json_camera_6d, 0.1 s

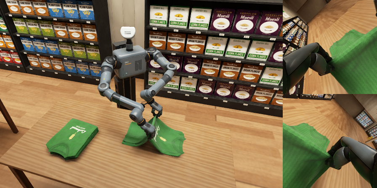R 65 310 1421, 0 81 59, 95 18 -25, 3, tips 16 31 124, 24 51 125, 6 50 125, -13 47 121. L 128 186 1587, 1 81 59, -95 -17 25, 3, tips 16 -30 124, 24 -48 124, 6 -51 126, -13 -48 121. Base. Camera 1253, 0 -80 -60
{"right": {"position": [0.065, 0.310, 1.421], "rotation": [0.310, -0.561, 0.768, 0.951, 0.179, -0.253], "gripper": 0.003, "thumb": [0.016, 0.031, 0.124], "index": [0.024, 0.051, 0.125], "middle": [0.006, 0.050, 0.125], "ring": [-0.013, 0.047, 0.121]}, "left": {"position": [0.128, 0.186, 1.587], "rotation": [-0.303, 0.565, -0.767, -0.953, -0.175, 0.247], "gripper": 0.003, "thumb": [0.016, -0.030, 0.124], "index": [0.024, -0.048, 0.124], "middle": [0.006, -0.051, 0.126], "ring": [-0.013, -0.048, 0.121]}, "base": [0.000, 0.000, 0.000]}

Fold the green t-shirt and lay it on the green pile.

{"right": {"position": [0.068, 0.304, 1.414], "rotation": [0.309, -0.562, 0.768, 0.951, 0.179, -0.252], "gripper": 0.000, "thumb": [0.022, 0.074, 0.103], "index": [0.022, 0.027, 0.113], "middle": [0.006, 0.036, 0.118], "ring": [-0.013, 0.047, 0.121]}, "left": {"position": [0.131, 0.179, 1.581], "rotation": [-0.302, 0.567, -0.766, -0.953, -0.175, 0.247], "gripper": 0.000, "thumb": [0.023, -0.074, 0.103], "index": [0.022, -0.025, 0.112], "middle": [0.006, -0.035, 0.118], "ring": [-0.013, -0.047, 0.121]}, "base": [0.000, 0.000, 0.000]}
